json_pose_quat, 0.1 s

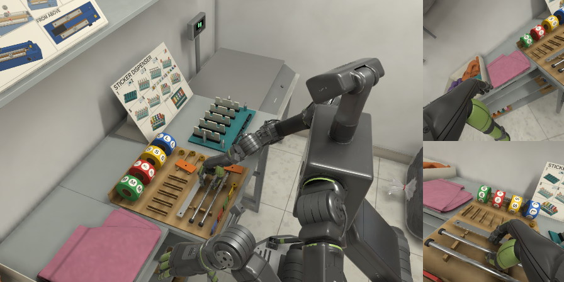R 404 26 832, 9 41 -91, 99 -8 6, 22, tips 15 29 125, 24 65 126, 6 66 126, -9 40 66, -21 39 60. L 310 440 1019, -1 0 -100, -100 0 1, 96, tips 15 12 123, 21 -106 124, 4 -106 125, -13 -107 122, -28 -104 102. Base. Camera 147 783 1792, 23 -70 -68, -95 -31 0
{"right": {"position": [0.404, 0.026, 0.832], "rotation": [0.123, -0.714, -0.666, -0.179], "gripper": 0.022, "thumb": [0.015, 0.029, 0.125], "index": [0.024, 0.065, 0.126], "middle": [0.006, 0.066, 0.126], "ring": [-0.009, 0.040, 0.066], "little": [-0.021, 0.039, 0.060]}, "left": {"position": [0.310, 0.440, 1.019], "rotation": [0.005, 0.707, -0.707, -0.002], "gripper": 0.096, "thumb": [0.015, 0.012, 0.123], "index": [0.021, -0.106, 0.124], "middle": [0.004, -0.106, 0.125], "ring": [-0.013, -0.107, 0.122], "little": [-0.028, -0.104, 0.102]}, "base": [0.000, 0.000, 0.000]}

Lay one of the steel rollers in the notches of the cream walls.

{"right": {"position": [0.404, 0.025, 0.828], "rotation": [0.121, -0.715, -0.665, -0.181], "index": [0.024, 0.066, 0.126], "ring": [-0.009, 0.041, 0.066], "little": [-0.022, 0.039, 0.059]}, "left": {"rotation": [0.004, 0.707, -0.707, -0.003]}}
